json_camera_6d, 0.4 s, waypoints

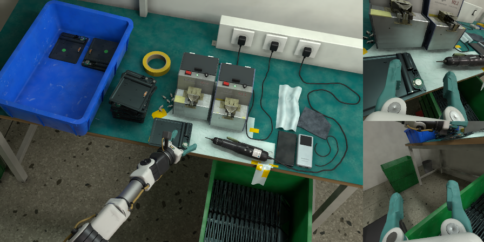R 137 445 1318, -74 -55 39, 67 -63 39, 72. L 8 68 1462, 58 -47 66, 78 55 -30, 70. Camera 1328, 5 -53 -84
{"right": {"position": [0.137, 0.445, 1.318], "rotation": [-0.031, -0.546, -0.837, 0.674, -0.630, 0.386], "gripper": 0.072}, "left": {"position": [0.008, 0.068, 1.462], "rotation": [0.218, -0.693, -0.687, 0.783, 0.545, -0.301], "gripper": 0.070}}

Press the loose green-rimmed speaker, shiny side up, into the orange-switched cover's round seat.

{"right": {"position": [0.137, 0.446, 1.318], "rotation": [-0.033, -0.545, -0.838, 0.674, -0.631, 0.384], "gripper": 0.072}, "left": {"position": [-0.017, 0.071, 1.401], "rotation": [0.219, -0.693, -0.687, 0.783, 0.545, -0.301], "gripper": 0.072}}
